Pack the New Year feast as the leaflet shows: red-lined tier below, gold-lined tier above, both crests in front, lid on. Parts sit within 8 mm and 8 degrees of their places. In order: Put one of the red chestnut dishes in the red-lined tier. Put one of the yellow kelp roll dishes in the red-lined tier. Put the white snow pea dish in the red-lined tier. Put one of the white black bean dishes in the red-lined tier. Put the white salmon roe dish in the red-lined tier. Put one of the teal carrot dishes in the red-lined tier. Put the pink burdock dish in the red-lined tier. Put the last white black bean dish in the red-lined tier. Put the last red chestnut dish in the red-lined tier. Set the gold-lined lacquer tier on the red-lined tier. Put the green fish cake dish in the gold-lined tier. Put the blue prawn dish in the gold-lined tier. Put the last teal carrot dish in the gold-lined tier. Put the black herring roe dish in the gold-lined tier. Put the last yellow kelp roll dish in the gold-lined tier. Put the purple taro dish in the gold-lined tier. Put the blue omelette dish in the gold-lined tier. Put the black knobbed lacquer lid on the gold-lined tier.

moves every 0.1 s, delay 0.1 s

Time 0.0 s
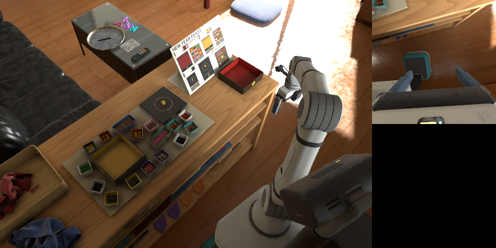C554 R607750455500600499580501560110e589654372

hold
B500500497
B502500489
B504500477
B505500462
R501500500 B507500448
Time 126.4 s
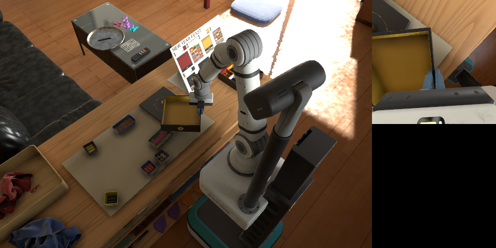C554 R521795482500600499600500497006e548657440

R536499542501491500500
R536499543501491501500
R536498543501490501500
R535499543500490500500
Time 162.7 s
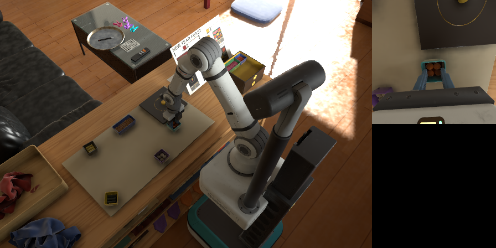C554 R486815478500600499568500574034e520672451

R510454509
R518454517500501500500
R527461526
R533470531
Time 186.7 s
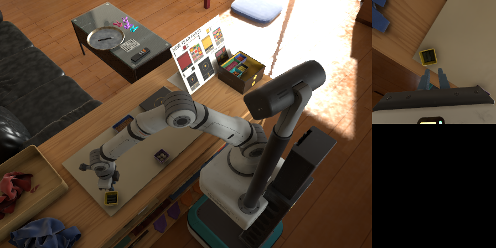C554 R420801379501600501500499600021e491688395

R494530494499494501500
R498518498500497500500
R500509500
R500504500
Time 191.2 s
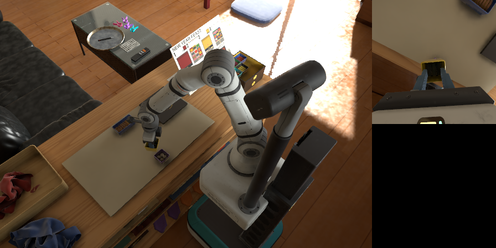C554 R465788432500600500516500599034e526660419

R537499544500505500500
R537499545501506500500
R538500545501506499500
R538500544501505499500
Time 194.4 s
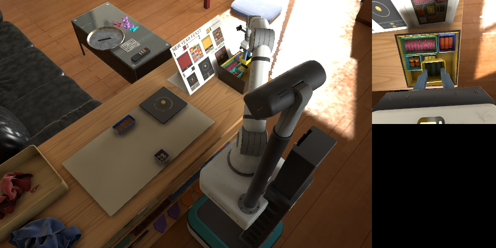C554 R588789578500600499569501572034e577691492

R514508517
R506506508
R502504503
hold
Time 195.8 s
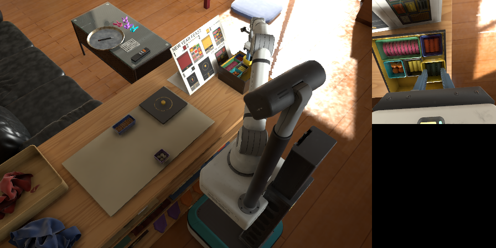C554 R595799585500600500571500571034e582704499

R500517500
R500512500
R500507500
R500504500
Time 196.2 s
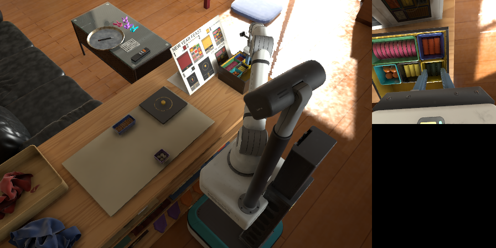C554 R594806584500600500571500571034e582708501

hold
hold
R500500499499500500490
R500500500499500500490
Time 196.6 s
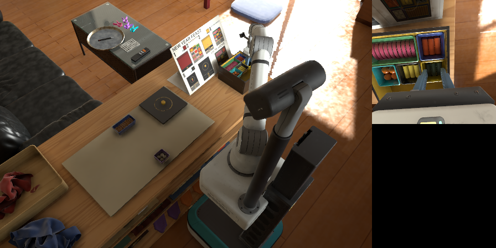C554 R595807585500600500571499571034e582708501

R500501500500500500490
R500500500500500500497
R500496499
R500489500
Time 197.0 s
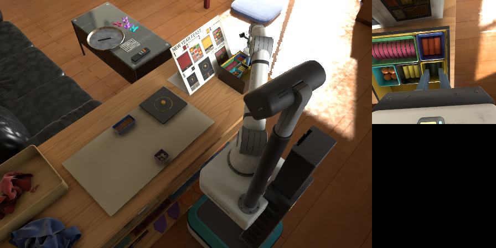C554 R594807585500600500571500571021e582708501

R499478498
R497465496
R489463486
R477472471500499501500
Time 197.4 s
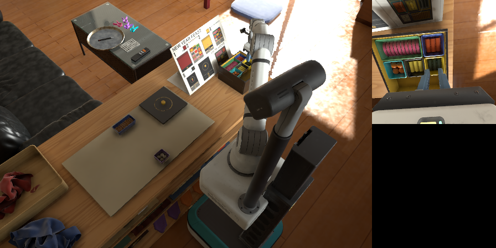C554 R594797583500600500571500571021e581703499

R468485460
R464493455
R464498455
R463500454
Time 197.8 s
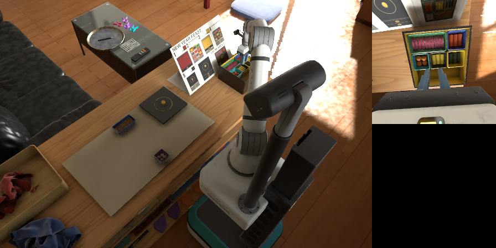C554 R581791567500600500570500571021e575686488

R463500454
R464499454
R464499455
R464500455
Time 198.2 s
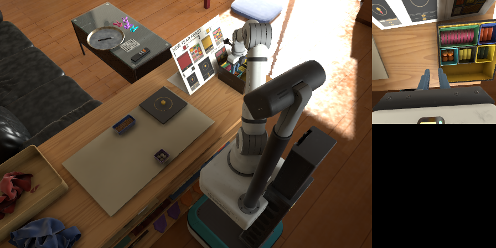C554 R566791548500600500570500571021e568674476

R463500455
R463500455
R463500454
R464500454
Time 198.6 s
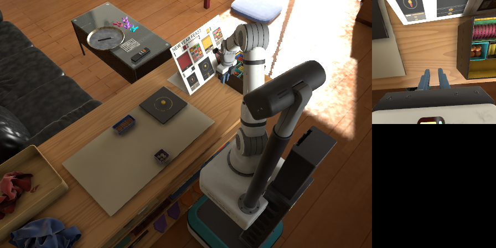C554 R550791529500600500570500571021e561666465

R464500455500499500500
R464500455
R463500455
R463500455
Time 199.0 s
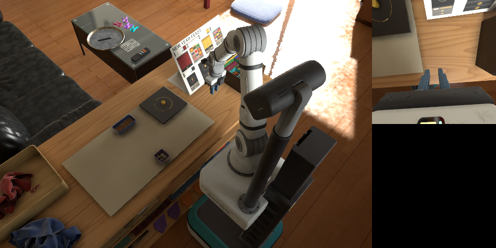C554 R535791510501600501570499572021e555661454

R463500455
R464500454
R464500454
R463500455499499501500
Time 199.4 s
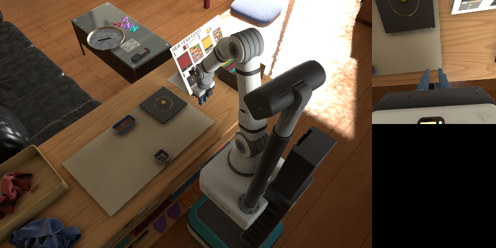C554 R521791491501600501569499572021e550658444

R463500455
R463499455
R463499454
R462500455
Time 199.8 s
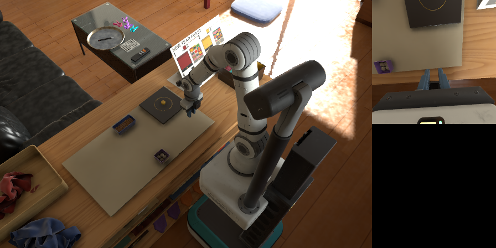C554 R506790472501600501569499572021e545656435

R462500455
R462500455
R463502454
R463506455
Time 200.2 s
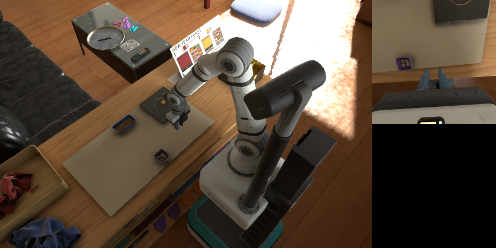C554 R491791454501600501569499572021e539656428

R464513457499499501500
R465522459
R471532466
R479540476
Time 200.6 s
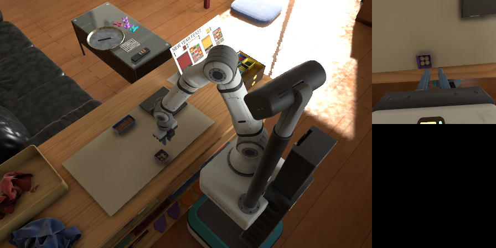C554 R475799435501600501568499573021e523661423

R487538486
R493530493
R497519498
R499510500
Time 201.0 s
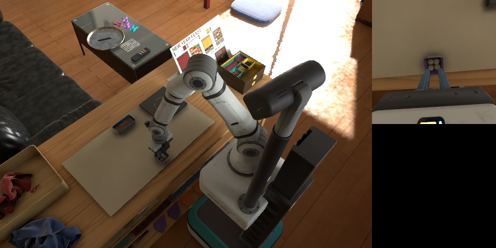C554 R472812431500600500568499573021e511669423

R499504500
hold
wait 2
R500501500
R500504501
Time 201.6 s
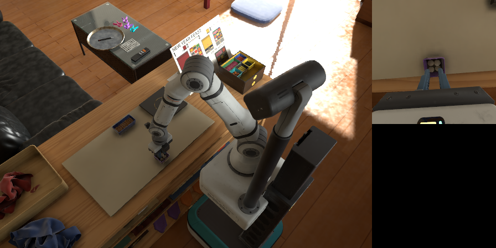C554 R472813431500600500568500573021e510669423

R500506501
R500506501
R500505501
R500506501
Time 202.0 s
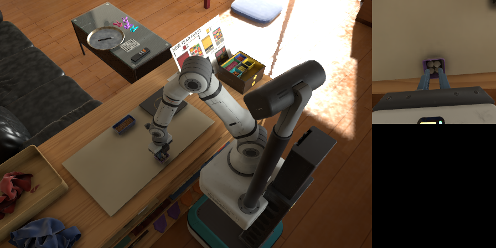C554 R472815431500600500568500573021e508671424

R500506500
R500506500
R500505500500500500517
R500504500
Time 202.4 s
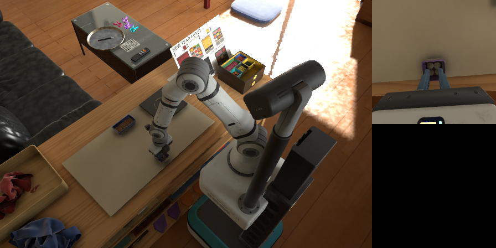C554 R472818431500600500568500573021e506673424

hold
hold
hold
hold
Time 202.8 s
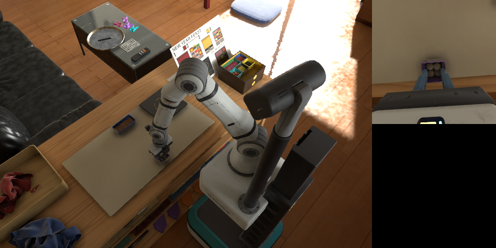C554 R472819431500600500568500573034e505673425

R500500500
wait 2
R500493500
R501484500499500501500
R502470501
R504458504
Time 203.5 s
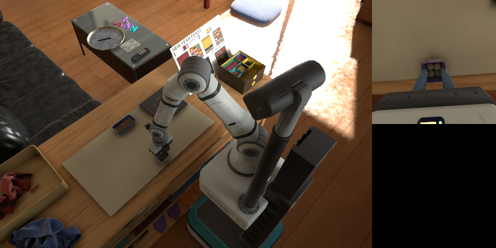C554 R472813431499600499568501573034e511669424

R511452512
R520454521
R528462530
R533471535501500499500
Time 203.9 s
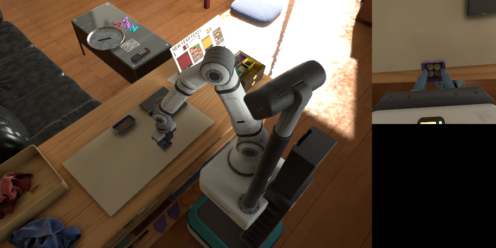C554 R479794439499600499568501573034e530659424

R537481539
R539488542
R540493543500501499500
R540496544
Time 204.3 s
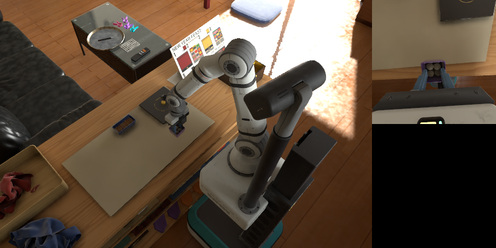C554 R495788456499600499569501573034e543655427

R540499543501501499500
R540500544
R540501544
R541501544
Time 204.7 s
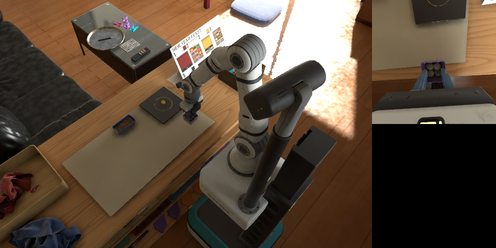C554 R509788471500600499569501572034e548654430

R540500544
R540500544
R541501543
R541501544501501499500
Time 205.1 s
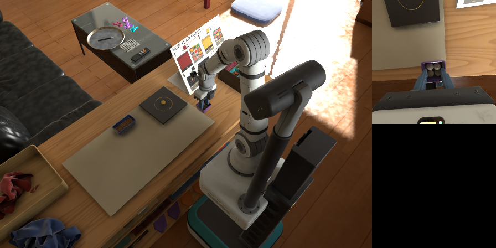C554 R525788489499600499569501572034e553655437

R541500544
R540500544
R540500544
R540501544
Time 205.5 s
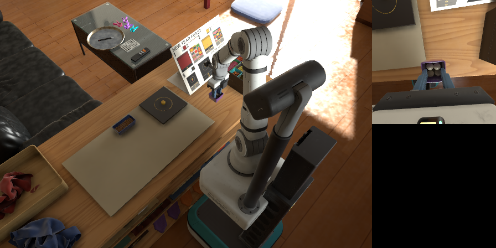C554 R542788506499600500570501572034e557657447

R541501544
R541501544
R541500543
R540501543500501499500
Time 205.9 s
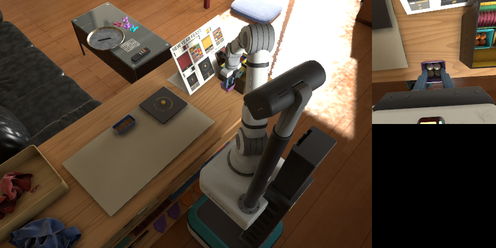C554 R560788527499600500570501572034e565663460

R540501543
R540502543
R538504541
R533506536
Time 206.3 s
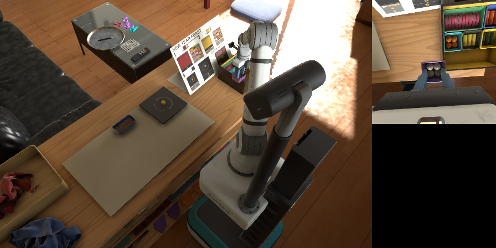C554 R575788542500600499570501571034e570669469

R524508527
R516508517
R508507509
R503504504
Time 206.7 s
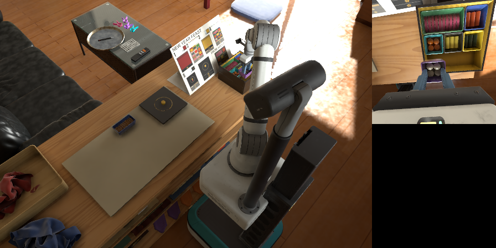C554 R584791552500600499570501571034e575676478

R500502501
hold
hold
hold
R500504499501501500500
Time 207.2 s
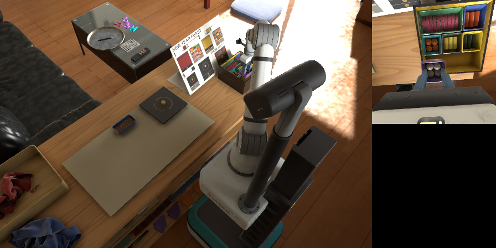C554 R584792552500600500570500571034e576677479

R499509500
R499516500
R499520501
R500522500
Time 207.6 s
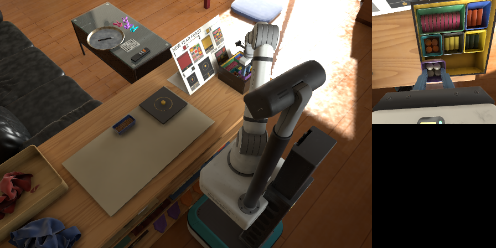C554 R584797552500600500571500570034e576678480

R500521500
R500517499
R500513499
R500507500
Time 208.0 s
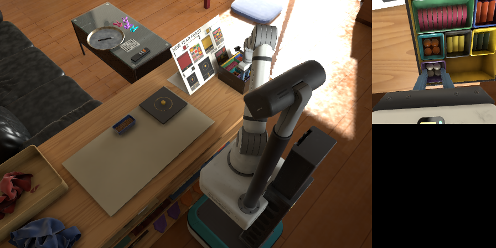C554 R584805552500600500571500570034e576682484

R500504500
hold
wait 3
R500501500500500500490
R500501500500500500490
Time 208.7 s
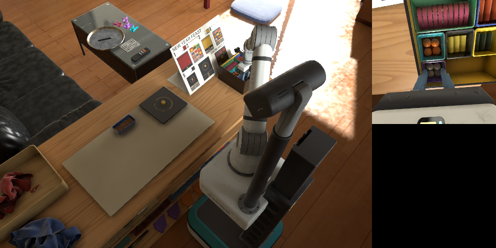C554 R584807552500600500571500570034e576683485

R500501500500500500490
hold
R500500500500500500496
hold
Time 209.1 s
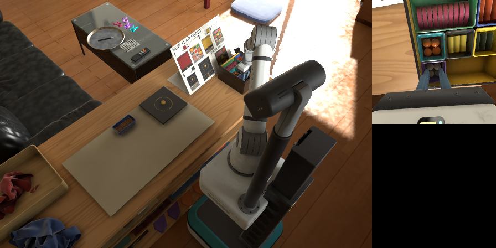C554 R584807552500600500571500570024e576683485

R500496500
R500490500
R499478499
R497465498
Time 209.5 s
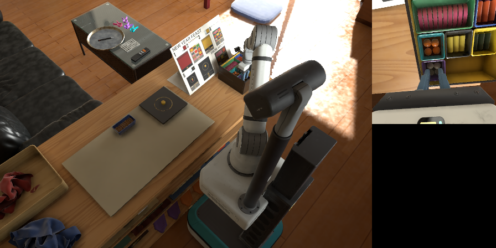C554 R584805552500600500571500570021e576682484

R485463493500500500540
R468472485499500500540
R454485480499500500540
R448493478500499500540
